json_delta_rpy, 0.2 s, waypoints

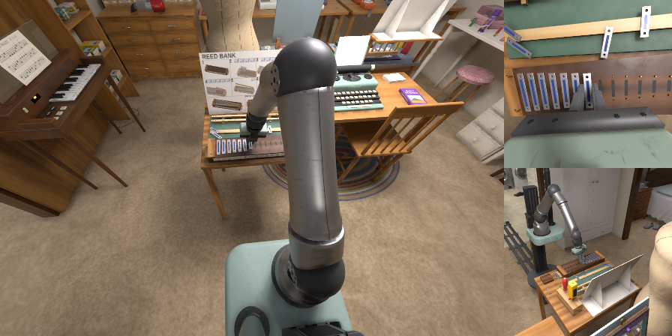R 588 94 823, 26 10 -96, 0 -99 -11, 14. Camera 4 143 1452, 57 -5 -82, -10 -100 0

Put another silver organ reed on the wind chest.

{"arm": {"position": {"x": 0.1, "y": 1.1, "z": -5.0}, "rotation": {"roll": -0.5, "pitch": 0.1, "yaw": 0.5}, "grip": 0.07}}
